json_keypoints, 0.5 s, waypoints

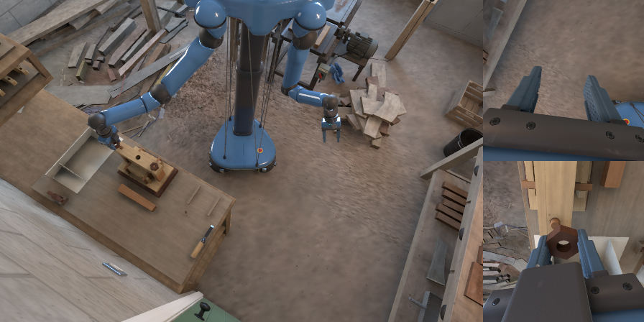R 437 -728 1115, 0 -1 -100, 95 -32 0, 39. L 419 420 1118, 49 24 -84, -16 -92 -35, 60. Base. Camera 1107 -162 2443, -39 6 -92, 3 100 5
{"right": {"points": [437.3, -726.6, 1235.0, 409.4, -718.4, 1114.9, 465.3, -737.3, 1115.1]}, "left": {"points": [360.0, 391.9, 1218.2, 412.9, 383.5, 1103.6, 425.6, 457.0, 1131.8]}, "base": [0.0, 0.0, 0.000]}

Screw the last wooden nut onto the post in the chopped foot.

{"right": {"points": [427.4, -715.7, 1202.4, 416.9, -718.3, 1082.5, 437.1, -719.2, 1082.5]}, "left": {"points": [360.4, 391.6, 1217.3, 413.2, 383.2, 1102.7, 425.9, 456.6, 1130.9]}, "base": [0.1, 0.3, 0.000]}
